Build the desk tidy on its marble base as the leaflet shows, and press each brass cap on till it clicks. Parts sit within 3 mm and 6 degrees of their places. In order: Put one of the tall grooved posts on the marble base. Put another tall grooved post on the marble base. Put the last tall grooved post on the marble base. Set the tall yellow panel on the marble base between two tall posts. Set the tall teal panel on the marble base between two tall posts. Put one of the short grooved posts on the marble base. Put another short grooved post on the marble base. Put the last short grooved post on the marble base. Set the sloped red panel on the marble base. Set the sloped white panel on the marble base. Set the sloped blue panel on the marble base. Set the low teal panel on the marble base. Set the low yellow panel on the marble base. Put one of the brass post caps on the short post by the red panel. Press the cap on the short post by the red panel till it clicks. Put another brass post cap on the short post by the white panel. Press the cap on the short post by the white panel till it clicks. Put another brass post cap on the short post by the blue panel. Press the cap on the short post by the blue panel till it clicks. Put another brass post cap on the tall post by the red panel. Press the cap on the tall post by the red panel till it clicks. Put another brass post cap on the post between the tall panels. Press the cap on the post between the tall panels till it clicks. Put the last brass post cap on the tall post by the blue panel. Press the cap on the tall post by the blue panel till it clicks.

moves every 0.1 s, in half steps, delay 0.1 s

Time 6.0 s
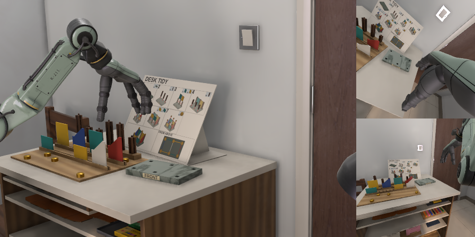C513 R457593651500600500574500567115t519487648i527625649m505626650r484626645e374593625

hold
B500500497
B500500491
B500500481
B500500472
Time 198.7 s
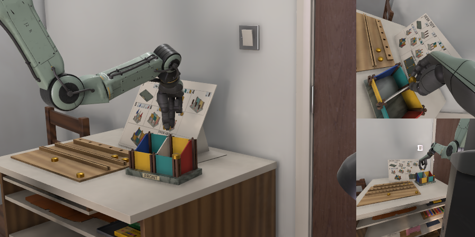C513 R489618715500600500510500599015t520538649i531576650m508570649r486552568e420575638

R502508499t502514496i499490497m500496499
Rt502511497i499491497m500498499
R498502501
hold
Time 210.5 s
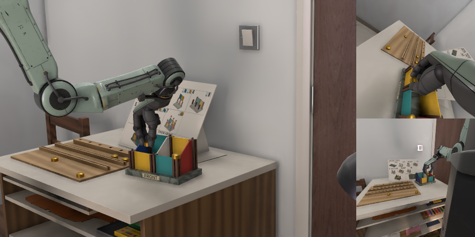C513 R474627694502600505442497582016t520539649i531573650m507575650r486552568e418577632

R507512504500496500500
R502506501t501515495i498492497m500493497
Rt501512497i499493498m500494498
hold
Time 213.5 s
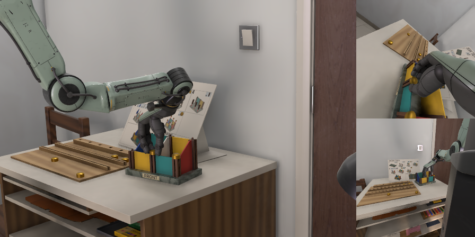C513 R477633695501600505438497579026t519534649i531578650m508579650r486550570e422575634

R502486499t500502500i500498500m500499500
R502488499t501506499i500497499m500497499r500500501
Rt501511497i499494498m500494498r500500497
Rt501515496i499492498m500492498
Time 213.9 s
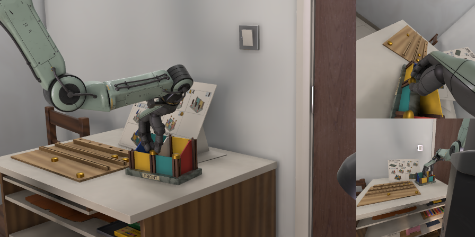C513 R477631695501600505438497579017t520539648i531574650m508576650r487549579e422575634

Rt500497501i500500501m500500501r500500501
Ri501500501m500502501
Rt500496502i500502501m500499500
Rt500504499i500498499m500496499r500500499
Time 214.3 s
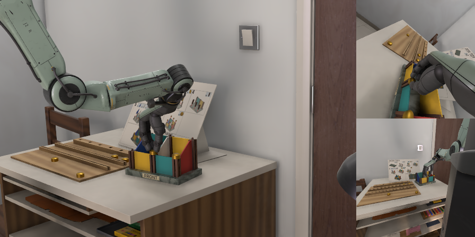C513 R477631695501600505438497579013t520540648i531571650m508574650r487549579e422575634

Rt500508498i499497499m500495499r500500496
Rt500508498m500495499
R500502500i500497499m500495498r500500496
R500510500t500502499i500499500m500496498r500500497
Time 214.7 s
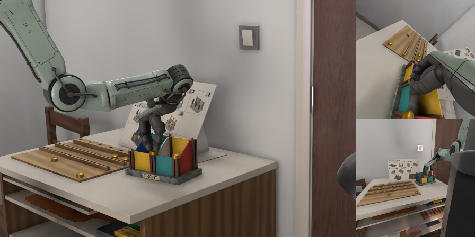C513 R477631695501600505438497579006t520545647i530568649m508572650r487549575e422575634

R500520500t500503499r500501497
R499526498t500504499i500499500
R499534498t500502500i500499500m500497499
R499540498r500500501
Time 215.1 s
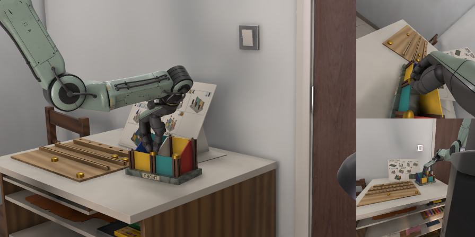C513 R477632696502600506438496578006t520546647i531569649m508573650r487550572e423574634

R499548498
hold
R498548499
hold
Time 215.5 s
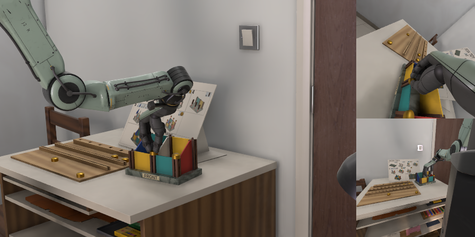C513 R477632696502600507438496578006t520546647i531569649m508573650r487549573e423574634

hold
R499524498t500501500i500499500m500498499
R498500501t501500500i500499500m500499500
R499490502t500499500i500501500m500501500
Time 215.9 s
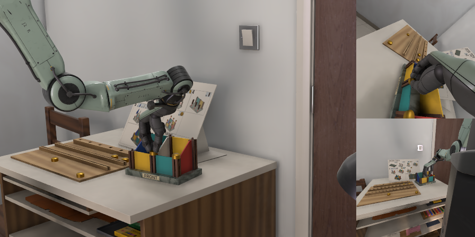C513 R477632695502600506438497579006t520546647i531569649m508573650r487549573e423574634

R493484504
R477476508t500499500i500502500m500502500
R461474517500502500500t500493501i500507500m500504500r500499503
R446478530500504500500t500488502i500510501m500507500r500499504
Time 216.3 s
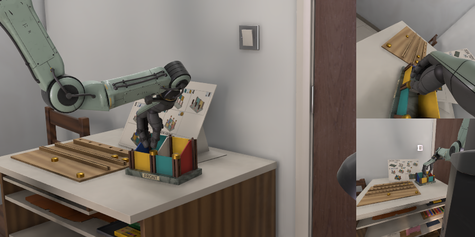C513 R474628697502600505438497579009t520545647i531571649m508575650r487549573e421575634

R435484541498504501500r500499505
R421490550499506502500t499493501
R409494553501506502500i500502500m500501500r500500502
R405496554500506500500t500498500r500500501
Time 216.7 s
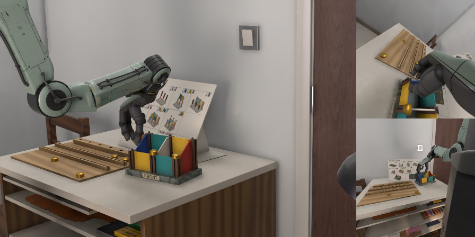C513 R459624706501600504442498581028t520533649i531580650m508581650r487548578e412578634

R405498554500508500500
R406500556501508502500t500499500r500500501
R406504556501506502500
R411510552501506502500
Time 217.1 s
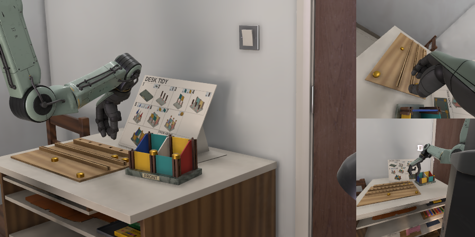C513 R437624718502600503446499584030t519532649i531581650m508581650r487548579e401581632

R414516549501508502500
R415520551501508502500
R411528552501506502500
R410532555501506502500
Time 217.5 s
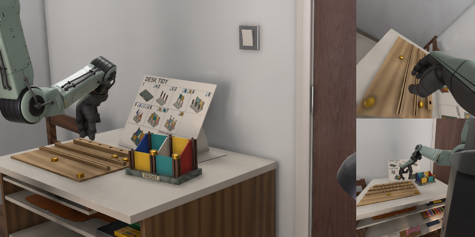C513 R418627730501600501451499587030t519532649i531581650m508581650r487548580e395582631

R411532554500508500500
R411530554500508500500
R413532552501506502500
R423536545502506501500
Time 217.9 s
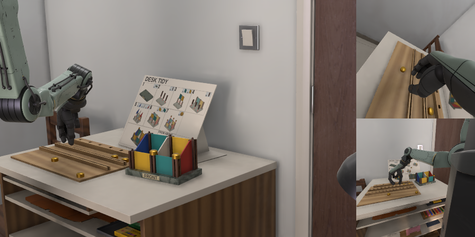C513 R398634741501600500456500590030t519532649i531581650m508581650r487548580e391582634

R438538538502504501500
R456536527501504502500
R476530517
R490524507
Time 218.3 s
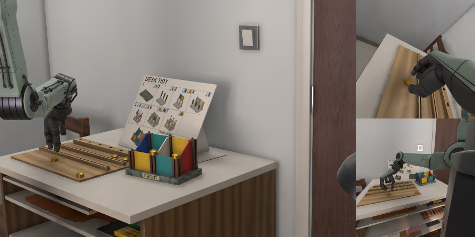C513 R386642748500600499459501591030t519532649i531581650m508581650r487548580e389581638

R497516503
R500508500
hold
hold
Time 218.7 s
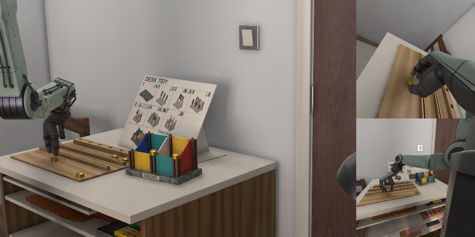C513 R385645749500600500459500591030t519532649i531581650m508581650r487548580e388581639

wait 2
R500510500
R500518500
R500524500
R501528502t500502500i500498500m500498500
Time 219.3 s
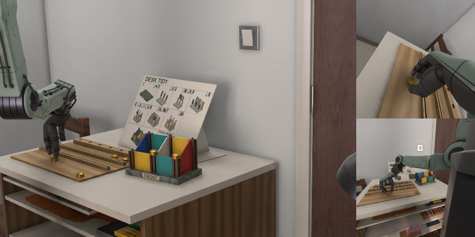C513 R385647749500600500459500591030t519532649i531581650m508581650r487548580e388581639

R501522502t500505500i500495500m500494500
R500514500t500505500i500495500
Rt500505500i500494500m500494500
Rt500505500i500494500m500494500
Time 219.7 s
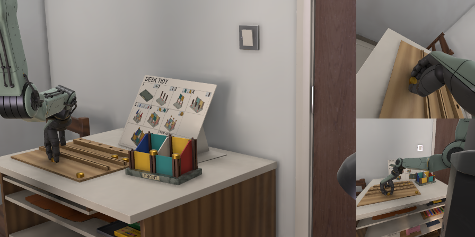C513 R385651750500600500459500591023t520534649i531577650m508576650r487548580e389580640

Rt500503500i500499500m500494500
Ri500498499m500499499
Rt500510497i499496498m500498498r500500499
Rt501517495i499492498m499495497r500500496
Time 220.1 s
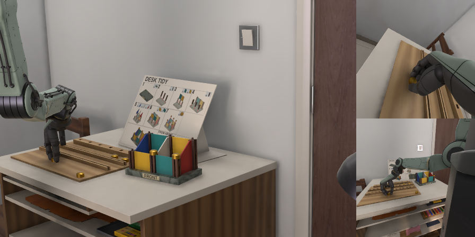C513 R385651750500600500459500591019t520534650i531574650m508572651r487548580e389580640

Rt501521493i498490497m499492496
Rt502519494m499492497r500500496
R499504498r500500497
R499494498r500500497
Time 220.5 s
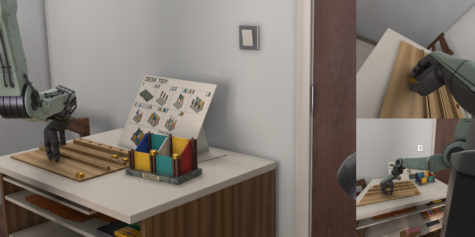C513 R385651749500600500459500591016t519537648i531574650m508572649r487548576e389580640

R501482498r500500497
R510464497r500501497
R519450495
R539444491r500501497
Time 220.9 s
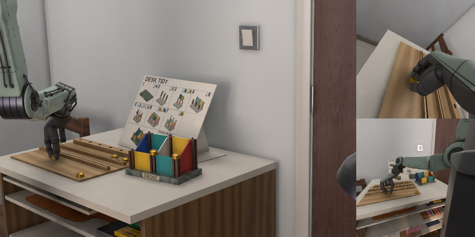C513 R386648749500600500459500591016t519537648i531574650m508572650r487549572e389581639

R558446486
R574456481
R585466478i498489497r499501498
R595470475499502498500
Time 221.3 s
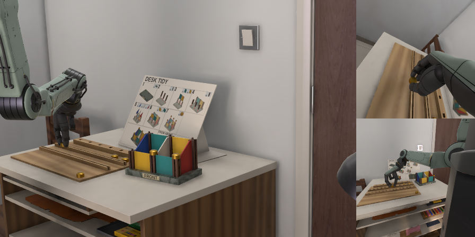C513 R397636746500600501459499591016t519537648i531574650m508572650r487550569e391581638

R599472476
R601470475r500501499
R603470475
R603472475
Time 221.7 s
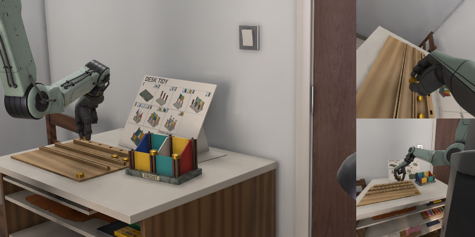C513 R419630741501600501459499591016t519537648i531574650m508572650r486551567e396580638

R601470475
R601470473
R603470473
R601470475
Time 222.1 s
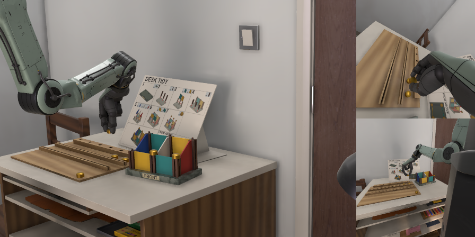C513 R441623735500600501459499591016t519537648i531574650m508572650r486551567e405578642

R599472476499502498500
R590480479
R574488481
R556498486
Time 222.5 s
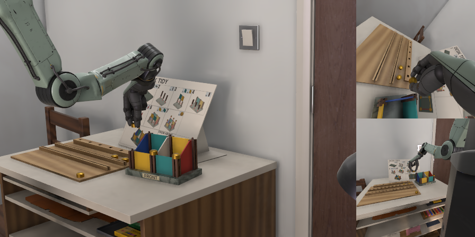C513 R463618730501600501460499592016t519537648i531574650m508572650r486551567e417574646

R540508489
R521514494
R508512498
R500508500
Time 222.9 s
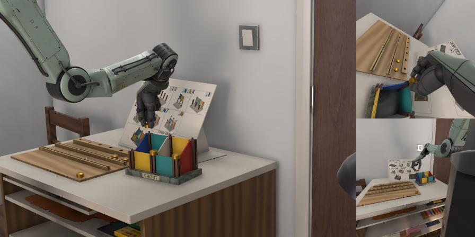C513 R472619728501600501460500592016t519537648i531574650m508572650r486551567e423571647

hold
hold
R500500500
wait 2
R501502498502500501500
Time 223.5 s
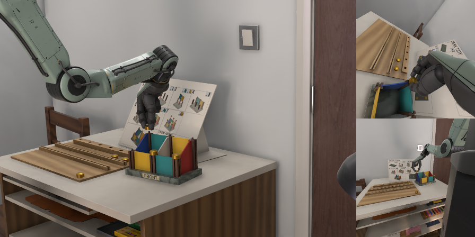C513 R472620728501600501460500592016t519537648i531574650m508572650r486551567e423571647

R501506498503500503500
R499510498
R500510500
R500508500
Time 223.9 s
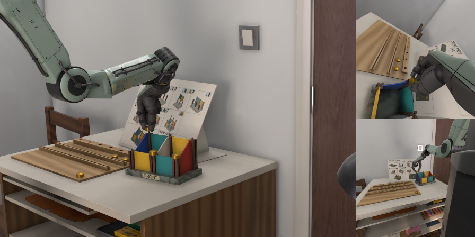C513 R472621727500600502460498592016t519537648i531574650m508572650r486551567e423571646

hold
hold
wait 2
R500502500t501517495i498488496
R500504500t501513497i499491497m500495498
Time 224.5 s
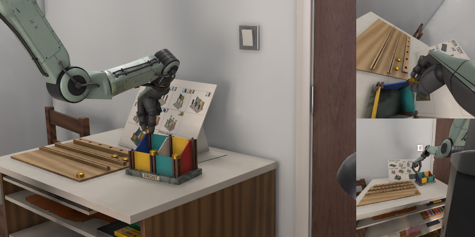C513 R472622727500600502460498592016t519537648i531574650m508572650r486551567e423571646

Rt500504499i500497499m500498499
Rt501500500i500501500m500501500
hold
Rt500500499i499501500m500501500
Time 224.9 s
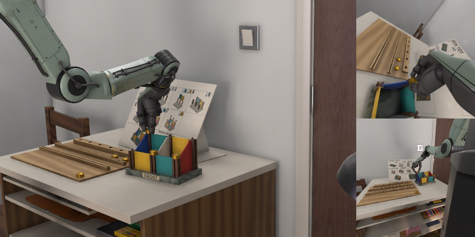C513 R472623727500600502460498592018t519536649i531574650m508572650r486551567e423571646

Rt500499500i500501500m500501500
Rt500497500i500503500m500503500
Ri500503500
Rt500499500m500503500r500499502
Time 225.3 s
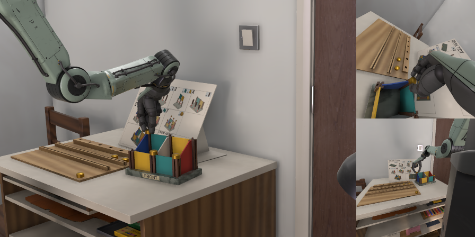C513 R472623727500600502460498592021t519535648i531576651m508574650r486551567e423571646

Rt500501500m500502500r500499506
Rt500503500i500496499m501498500r501497513
R499492498i500497499m501500500
R501486498t500505499i500496499m500498499r500499506
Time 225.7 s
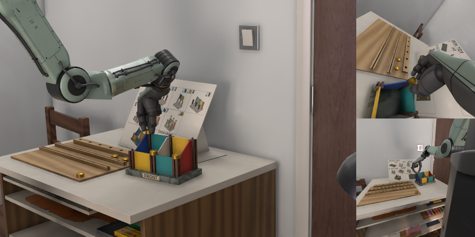C513 R472623727500600502460498592024t519534649i531578650m508577650r486549573e423571646

R501488498t500501500i500499500m500498500
Rt500504500i500496500m500495500
Ri500496500
Rt500504500i500495500m500495500
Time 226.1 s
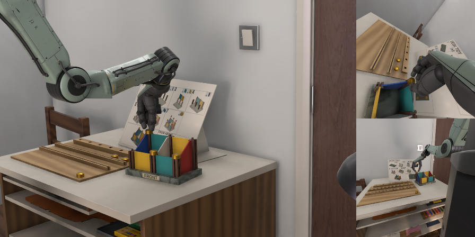C513 R472621727500600502460498592017t520537648i531574650m508574650r486548579e423571646

Rt500504500i500496500
Rt500502500i500499500m500499500
Rt501508498i499496499m500496499r500500498
R500502500t501515495i499493498m499493497r500500496
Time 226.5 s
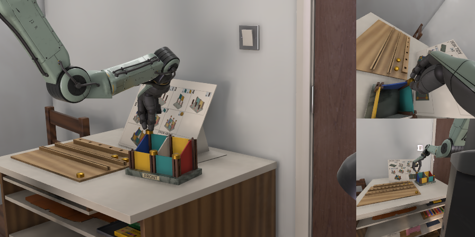C513 R472621727500600502460498592008t520542649i531569650m508569650r486548579e423571646

R500510500t501516494i498492497m499491496
R500518500t500507498i499497499m500496498r500500496
R499528498t500499501i499500500m500501501r500500497
R499536498t500498501m500503502r500501497
